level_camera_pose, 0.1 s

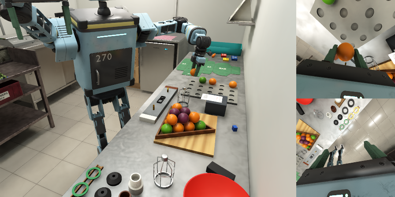R -274 91 545, 5 100 -7, -83 0 -56, 110. L 311 465 1240, -14 99 7, 19 10 -98, 50. Base. Camera 608, 0 47 88, 100 0 0
R432523386505600493417500444110 L578616560486599507519510402050 B500500500

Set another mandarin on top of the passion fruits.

L574613547488599506517508402043
